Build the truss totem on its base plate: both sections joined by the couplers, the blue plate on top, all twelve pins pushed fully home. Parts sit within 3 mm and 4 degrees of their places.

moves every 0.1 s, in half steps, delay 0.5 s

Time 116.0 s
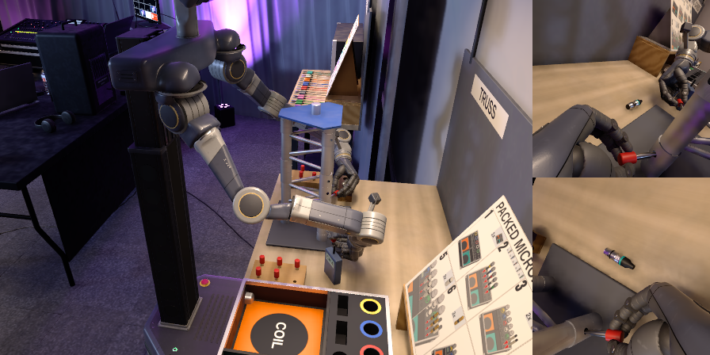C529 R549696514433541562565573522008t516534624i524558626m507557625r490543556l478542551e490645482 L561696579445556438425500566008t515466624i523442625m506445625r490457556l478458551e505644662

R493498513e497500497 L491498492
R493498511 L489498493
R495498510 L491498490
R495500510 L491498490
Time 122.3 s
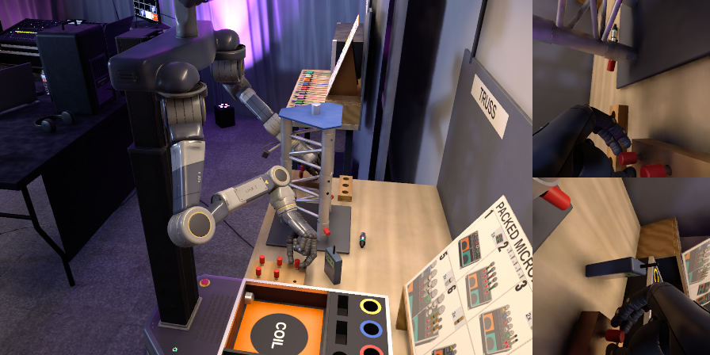C529 R521696488477585452590500457015t515531625i523561626m507562626r490541566l479539560e454651468 L544696613544585530444500583019t515470624i524436625m507437625r490460566l479461560e469632685

Rt501507499i500495499m500499499r500500499l500500499 Lt500501500i500504500m500500499
R498498501t501512498i499493499m499498498r500500497l500500497 Lt500497499i499500500m500502499
R498490501t500509498i499494499 L498490501t501491497i499501499m499504498r500500498l500500498
R498480501i499493498m499497499r500500497l501500497 L498478501t501488497i499502499m499505498r500500497
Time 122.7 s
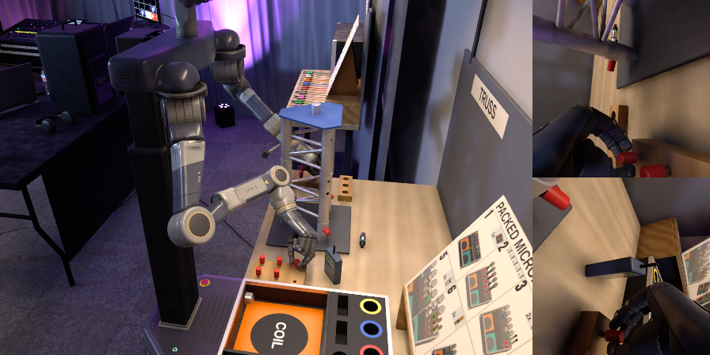C529 R521696488477585452590500457011t515531625i524559625m507555626r490541566l479539560e454651468 L544696613544585530444500583010t515467625i524441625m507443626r490460566l479461560e469632685

R498464501502500499500t501507498m500497499r500500497l501501498 L499464498499500503500i500504499l501500497
R500452500506500500500t501508498l501501498 L501454497497498503500m500505498r500500497
R505454503513498502500i498492497m500499499r500500497l500500498 L506454494492496509500i499506498r500500497l501499497
R512462505520496502500t502509497l500500498 L509462489488494516500
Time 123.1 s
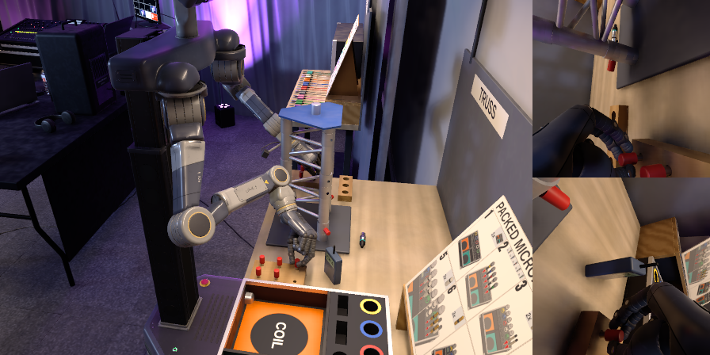C529 R521695489477585452590500457007t515534625i524559626m506554625r490541564l478539557e454651468 L544695613544585530444500583009t515467624i523441625m506443625r490460565l479461559e469632685

R517472507528494502500t502510497m500498499r500500497l500500498e496494493 L514470483484492524500r500500497l500500498
R519478509534492500500t503511496i498492497l500501498 L517478482479492527500t500491497l500500498
R519480509535492500500t503511497r500501498l500501498 L519480481477492528500i499506498m500505498r500499497l500500498
R519480509536492501500i497491497 L517480482479490527500l500499498
